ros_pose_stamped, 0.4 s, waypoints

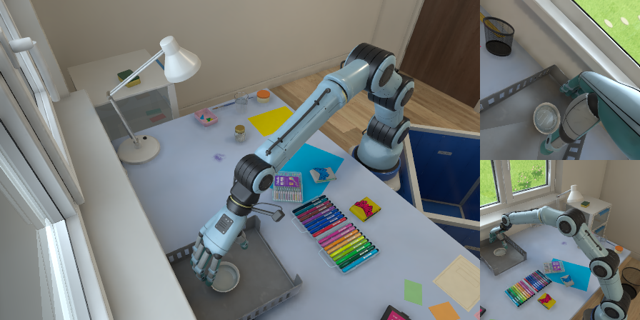R 711 709 113, 0 0 -100, 50 87 0, 114, tips 18 -12 147, 25 123 149, 5 123 149, -15 124 144, -33 122 123. Camera 567 1114 903, 18 -70 -70, -97 -24 -1
pose: {position: {x: 0.7111, y: 0.7086, z: 0.1130}, orientation: {x: 0.259, y: 0.966, z: 0.001, w: 0.000}}
gripper: {position: 0.1142}
thumb: {thumb_x: 0.0182, thumb_y: -0.0123, thumb_z: 0.1468}
index: {index_x: 0.0251, index_y: 0.1233, index_z: 0.1487}
middle: {middle_x: 0.0046, middle_y: 0.1234, middle_z: 0.1494}
ring: {ring_x: -0.0150, ring_y: 0.1240, ring_z: 0.1444}
little: {little_x: -0.0331, little_y: 0.1222, little_z: 0.1228}

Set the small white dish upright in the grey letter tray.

pose: {position: {x: 0.6833, y: 0.6606, z: 0.1735}, orientation: {x: 0.260, y: 0.966, z: -0.001, w: -0.002}}
thumb: {thumb_x: 0.0183, thumb_y: -0.0124, thumb_z: 0.1468}
index: {index_x: 0.0249, index_y: 0.1223, index_z: 0.1490}
middle: {middle_x: 0.0049, middle_y: 0.1237, middle_z: 0.1493}
ring: {ring_x: -0.0150, ring_y: 0.1242, ring_z: 0.1444}
little: {little_x: -0.0329, little_y: 0.1228, little_z: 0.1231}
